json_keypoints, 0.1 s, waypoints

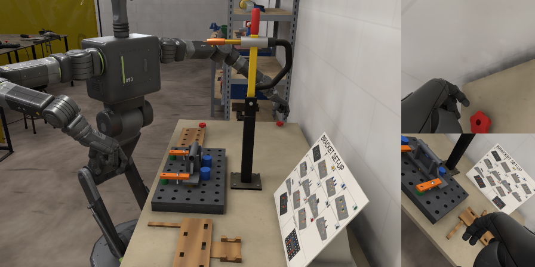R 376 -380 172, 0 0 -100, 64 77 0, 42, tips 15 18 124, 24 75 125, 6 75 125, -10 40 66, -22 39 59. L 346 777 13, 0 -1 -100, -56 -83 0, 35, tips 15 -12 124, 15 -81 125, 6 -43 74, -10 -40 66, -21 -39 60. Base. Camera 1176 -888 670, -60 70 -39, 76 65 0
{"right": {"points": [376.4, -379.6, 292.5, 356.2, -403.6, 172.5, 396.3, -355.8, 172.4], "thumb": [14.8, 17.9, 124.2], "index": [23.5, 75.0, 125.3], "middle": [6.2, 75.4, 125.4], "ring": [-9.7, 40.1, 65.7], "little": [-21.5, 39.4, 59.0]}, "left": {"points": [345.5, 778.1, 132.9, 330.7, 754.4, 13.0, 361.5, 799.8, 12.8], "thumb": [14.9, -12.3, 124.4], "index": [15.2, -80.9, 125.3], "middle": [6.1, -43.4, 74.2], "ring": [-10.0, -40.2, 66.1], "little": [-21.4, -39.2, 59.7]}, "base": [0.0, 0.0, 0.000]}

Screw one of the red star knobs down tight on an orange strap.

{"right": {"points": [376.0, -380.2, 292.4, 356.4, -403.5, 172.2, 396.5, -355.8, 172.6], "thumb": [14.8, 18.0, 124.2], "middle": [6.2, 75.0, 125.3], "ring": [-9.7, 40.1, 65.9], "little": [-21.4, 39.4, 59.1]}, "left": {"points": [345.1, 778.7, 120.0, 330.1, 754.9, 0.1, 361.0, 800.4, -0.2], "thumb": [14.9, -12.2, 124.4], "index": [15.3, -81.1, 125.3], "middle": [6.4, -43.4, 74.6], "ring": [-10.1, -40.3, 66.8], "little": [-21.0, -38.4, 59.7]}, "base": [0.2, 0.3, -0.001]}
